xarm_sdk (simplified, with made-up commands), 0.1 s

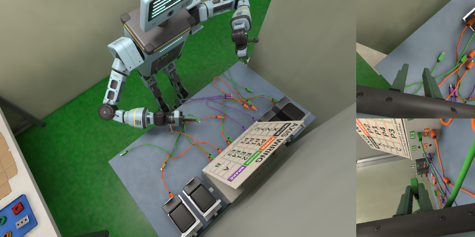R 531 -152 149, 65 75 -6, 0 -8 -100, 14. L 447 381 172, 35 24 -91, 58 -82 0, 31. Base. Camera 895 -495 1198, -37 23 -90, 64 76 -7
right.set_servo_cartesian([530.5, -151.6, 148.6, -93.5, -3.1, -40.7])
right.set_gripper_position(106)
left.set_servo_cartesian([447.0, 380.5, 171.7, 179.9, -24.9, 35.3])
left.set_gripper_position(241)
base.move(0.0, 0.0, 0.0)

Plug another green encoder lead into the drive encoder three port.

right.set_servo_cartesian([531.7, -153.6, 147.6, -93.5, -2.9, -40.6])
right.set_gripper_position(0)
left.set_servo_cartesian([448.3, 378.5, 171.7, 180.1, -24.9, 35.2])
base.move(1.0, -1.4, 0.0)
